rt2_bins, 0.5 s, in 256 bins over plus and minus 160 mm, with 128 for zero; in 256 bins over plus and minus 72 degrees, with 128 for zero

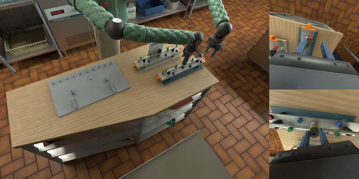R 744 414 120, 0 0 -100, 47 -88 0, 31. L 744 613 149, 0 0 -100, 99 16 0, 49. Base. Camera 1357 -246 938, -50 22 -84, 33 94 5

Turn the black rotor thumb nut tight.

0 128 128 128 128 128 27 206 128 128 128 128 128 128 141 128 128 128
